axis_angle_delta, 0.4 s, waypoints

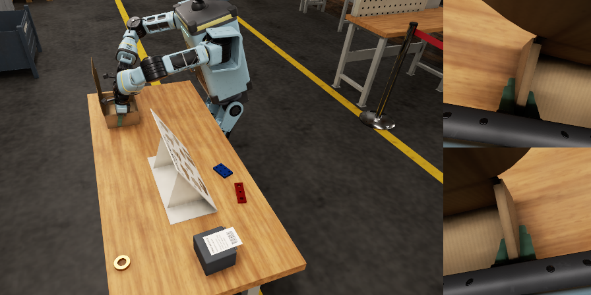R 534 -126 820, 38 -1 -92, -1 -100 1, 9. L 533 119 826, 22 0 -98, 0 -100 0, 9. Base. Camera 531 1650 1810, -28 -74 -62, -94 33 3

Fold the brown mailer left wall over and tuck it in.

right position: 0.0 0.1 -0.7; rotation: 0.08 -1.00 0.03 2.1; gripper: 0.0
left position: 0.4 0.4 -0.6; rotation: 0.01 -1.00 0.08 6.5; gripper: 0.8
base: 0.0 0.0 0.0
